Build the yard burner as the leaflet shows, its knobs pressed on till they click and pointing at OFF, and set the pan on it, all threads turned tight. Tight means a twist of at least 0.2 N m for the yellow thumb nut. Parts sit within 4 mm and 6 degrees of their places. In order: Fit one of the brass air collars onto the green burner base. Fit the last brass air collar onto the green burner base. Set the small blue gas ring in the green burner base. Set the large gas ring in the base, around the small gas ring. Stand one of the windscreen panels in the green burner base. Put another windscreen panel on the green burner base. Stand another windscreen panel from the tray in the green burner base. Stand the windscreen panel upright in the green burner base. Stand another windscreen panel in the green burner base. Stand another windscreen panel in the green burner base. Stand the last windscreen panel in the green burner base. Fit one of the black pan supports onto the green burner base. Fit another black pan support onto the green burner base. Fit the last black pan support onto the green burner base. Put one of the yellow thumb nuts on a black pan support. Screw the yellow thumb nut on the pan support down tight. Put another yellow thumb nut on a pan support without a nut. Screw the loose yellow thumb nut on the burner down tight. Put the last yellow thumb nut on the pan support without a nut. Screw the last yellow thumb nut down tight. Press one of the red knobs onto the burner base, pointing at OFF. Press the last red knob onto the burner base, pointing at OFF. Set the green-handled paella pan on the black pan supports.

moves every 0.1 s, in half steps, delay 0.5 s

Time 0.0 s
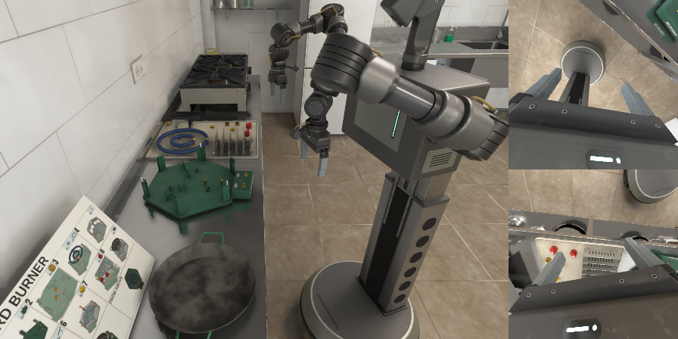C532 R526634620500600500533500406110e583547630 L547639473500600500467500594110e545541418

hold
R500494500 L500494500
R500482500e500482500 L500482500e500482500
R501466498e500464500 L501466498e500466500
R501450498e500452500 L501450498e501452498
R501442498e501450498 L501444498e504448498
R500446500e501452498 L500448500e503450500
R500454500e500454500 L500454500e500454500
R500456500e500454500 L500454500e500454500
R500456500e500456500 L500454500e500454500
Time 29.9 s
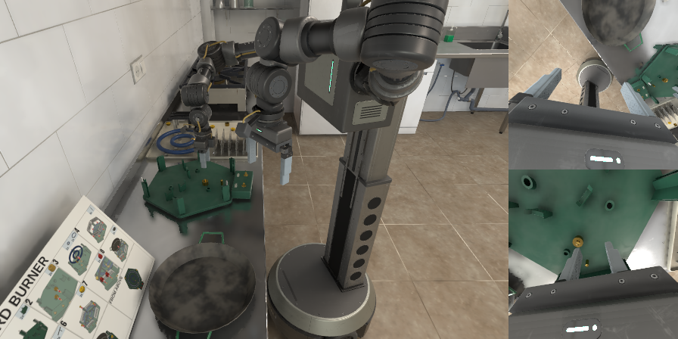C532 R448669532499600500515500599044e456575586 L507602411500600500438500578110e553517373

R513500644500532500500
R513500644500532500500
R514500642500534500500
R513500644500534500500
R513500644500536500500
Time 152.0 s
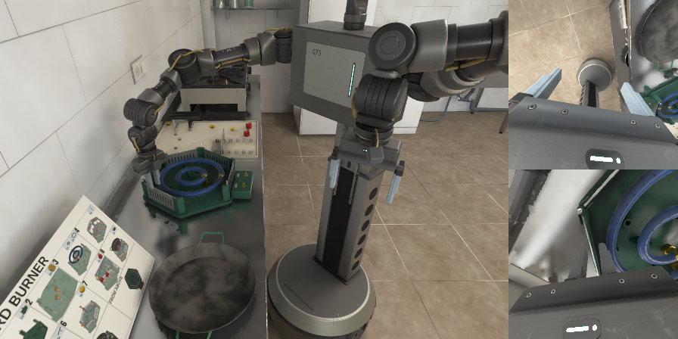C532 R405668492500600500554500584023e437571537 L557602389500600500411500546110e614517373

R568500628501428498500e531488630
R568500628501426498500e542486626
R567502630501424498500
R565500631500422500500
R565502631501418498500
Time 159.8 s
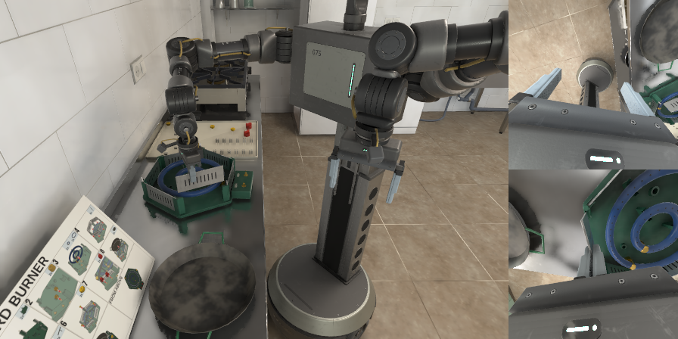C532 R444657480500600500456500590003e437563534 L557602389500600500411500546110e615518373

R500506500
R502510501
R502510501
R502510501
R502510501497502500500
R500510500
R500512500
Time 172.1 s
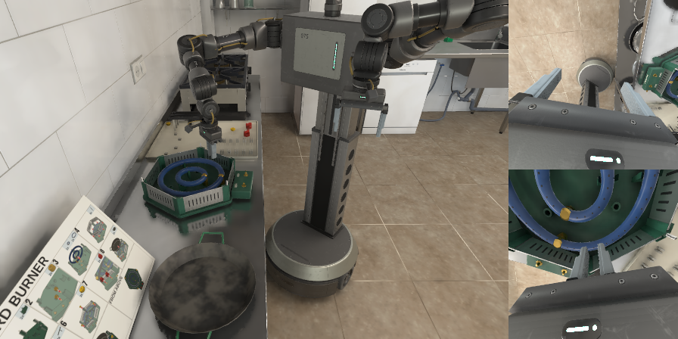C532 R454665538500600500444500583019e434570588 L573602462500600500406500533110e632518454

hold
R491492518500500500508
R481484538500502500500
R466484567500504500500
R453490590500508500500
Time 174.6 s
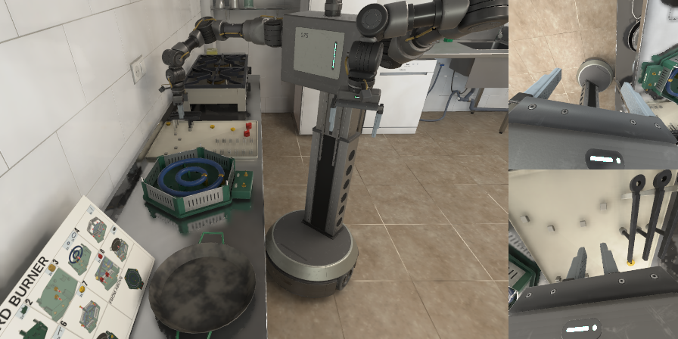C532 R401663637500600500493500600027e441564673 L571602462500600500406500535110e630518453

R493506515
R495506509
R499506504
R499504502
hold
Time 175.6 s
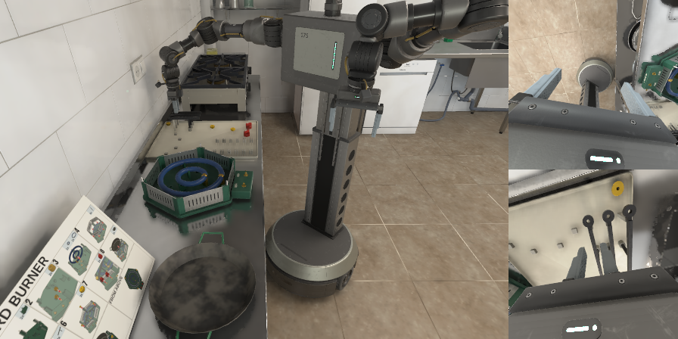C532 R391664656500600500500500600027e441565674 L571602462500600500406500535110e630517453

R500552500
R502544501
R501532498
R502516501499502502500
hold
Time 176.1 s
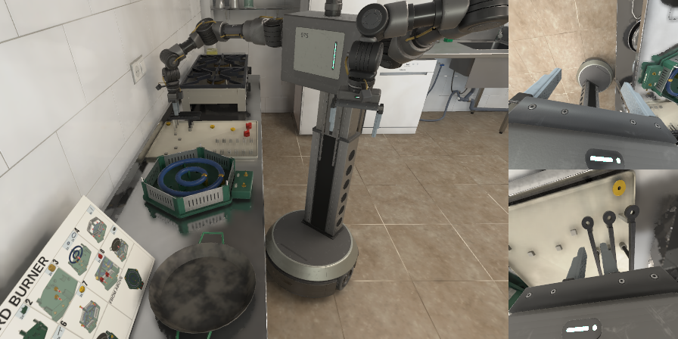C532 R391669656500600500500500600027e441566673 L571602462500600500406500535110e630517453

hold
R500500497500500500474
R498500499
hold
hold
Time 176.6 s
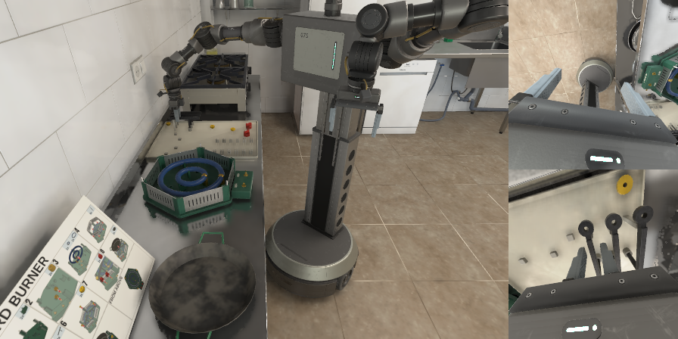C532 R391677656500600500500500600027e439570669 L571602462500600500406500535110e630517453

hold
hold
hold
hold
R501476498
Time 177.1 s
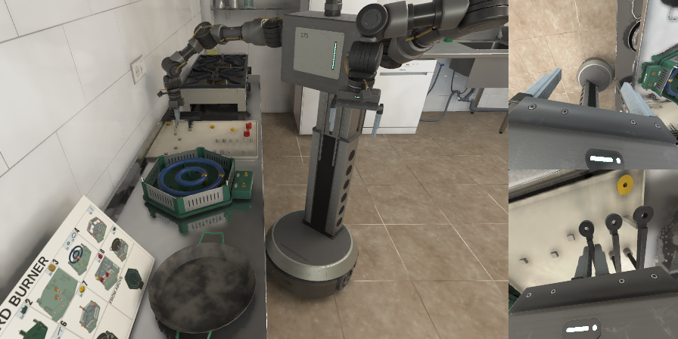C532 R391677656500600500500500600008e439570669 L571602462500600500406500535110e630517453

R501450498
R501416498500498500500
R506396492498494499500
R517386465498486499500
R530394435500474500500
R543416402501462498500
R550442382501454498500
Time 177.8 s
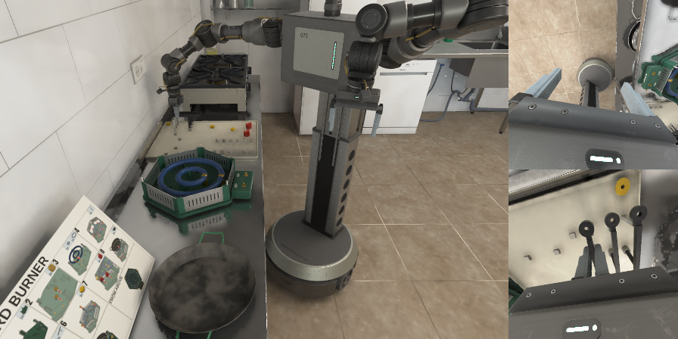C532 R391672656500600500500500600008e440568671 L571602462500600500406500535110e630517453

R556466369501448498500e473486459 Le502500501
R557482367501446498500e468484447
R558490363498446499500
R561496362500444497500
R561500365500444497500e460484408
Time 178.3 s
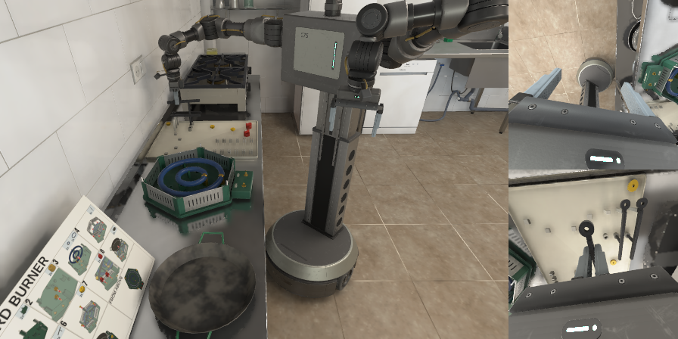C532 R398648642499600500481500598008e444562678 L571602462500600500406500535110e630517453

R559500364500444497500e460476398
R558500366498442499500e466466388
R560498367500442500500e470470378
R559498368500440500500e477480376
R560498367500440500500e485488369
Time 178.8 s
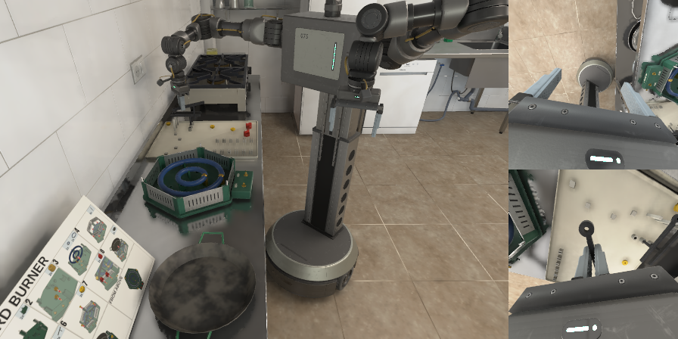C532 R412644610500600500440500580008e436559665 L571602462500600500406500535110e630518453

R559500368498438499500e495490365
R557498367498436499500
R557498367500432500500
R559498368500430500500
R559498368500426500500
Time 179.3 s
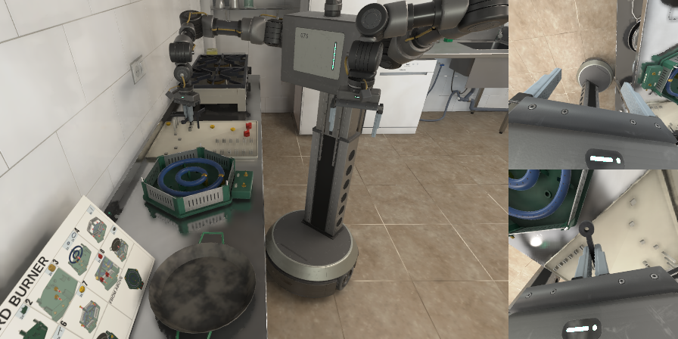C532 R426645578500600500409500541008e428553637 L571602462500600500406500535110e630517453

R559498368500422500500
R557500370500420500500
R557504374500420500500e563492372
R554512378500426500500
R551522385500436500500
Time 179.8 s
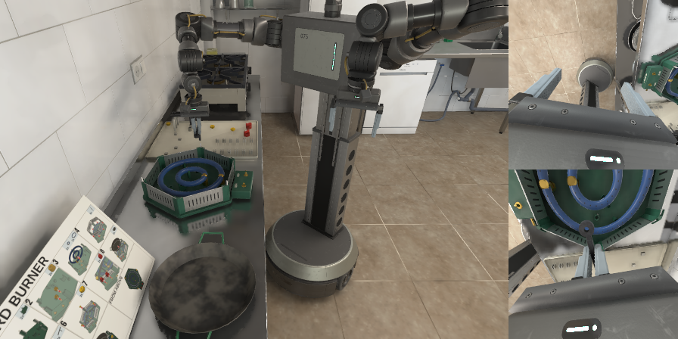C532 R440645546500600500401500486008e430551604 L571602462500600500406500535110e630518453

R541536408500456500500
R530544432499472502500
R516544459
R509536479
R502528491
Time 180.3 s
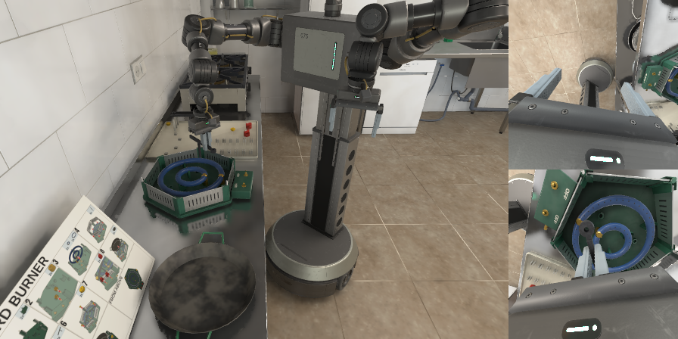C532 R454647515500600501430501428008e444550572 L571602462500600500406500535110e630517453

R501520498500500500500
R500514500
R500508500
R500504500
R499502502
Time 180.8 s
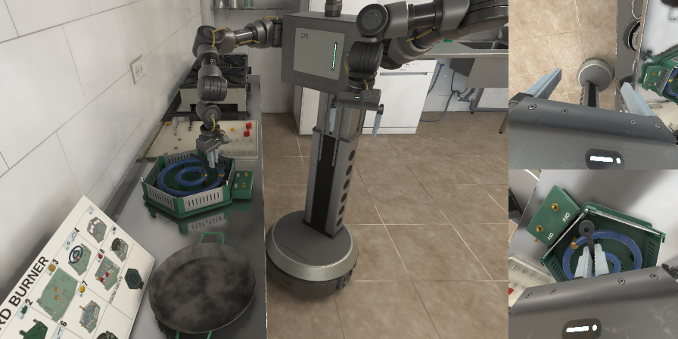C532 R460656501500600500444500417008e457558556 L571602462500600500406500535110e630518453

hold
hold
R502498501
hold
hold
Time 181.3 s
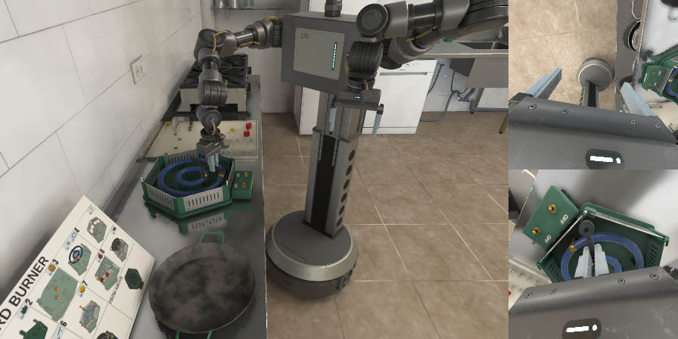C532 R460659501500600500444500417008e458560555 L571602462500600500406500535110e630518453

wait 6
R507506498
R512514494
R517520491
R517520491500500503500
R513518493
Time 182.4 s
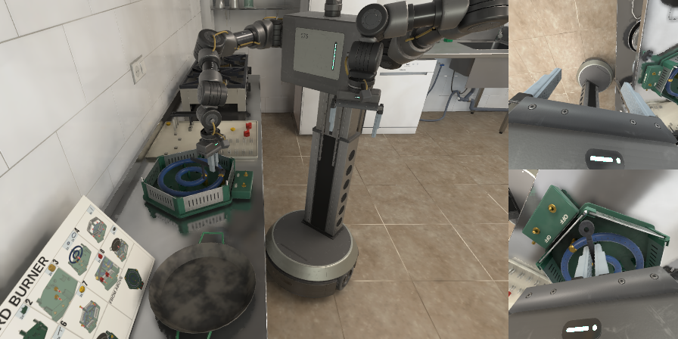C532 R460660501500600500444500417008e457561555 L571602462500600500406500535110e630518453

R507514498
R503508500
hold
hold
hold
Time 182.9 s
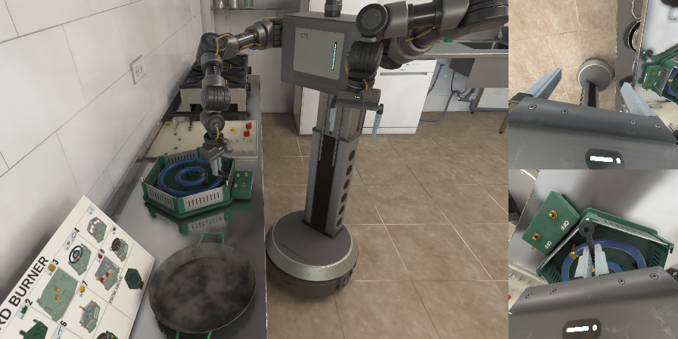C532 R463664500500600501444500417008e460563553 L571602462500600500406500535110e630518453

R500500500
R500504500
R500508500
R499510502
R499510502
R502510501
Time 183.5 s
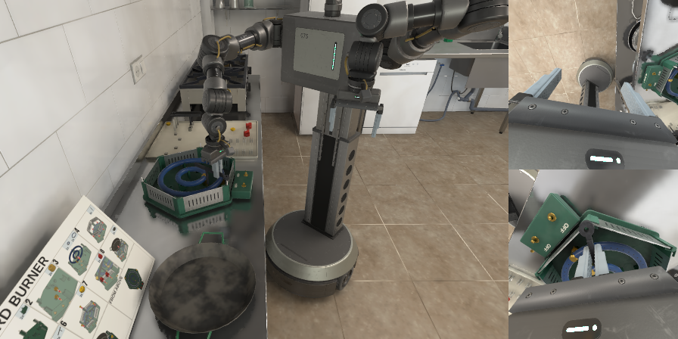C532 R464665499499600501444500417008e461565552 L571602462500600500406500535110e630518453

R502510501
R502510501
R500512500
R500512500
R500510500
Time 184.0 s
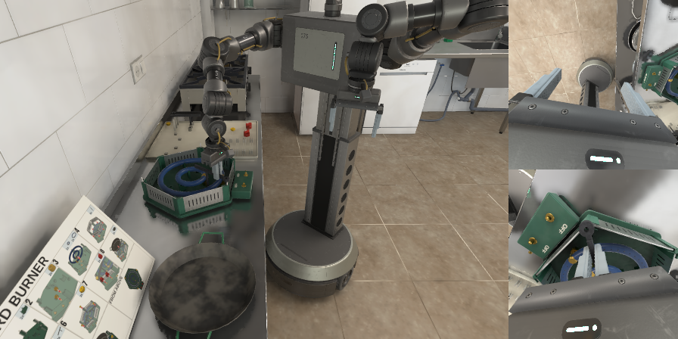C532 R464668499499600501444500417008e461566552 L571602462500600500406500535110e630518453

R500510500
R500510500
hold
hold
hold
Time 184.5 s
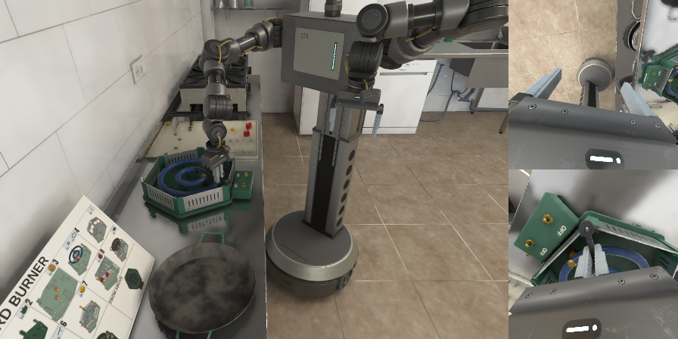C532 R464671499499600501444500417008e462569552 L571602462500600500406500535110e630518453

R500500503500500500517
hold
hold
hold
R500500500
hold
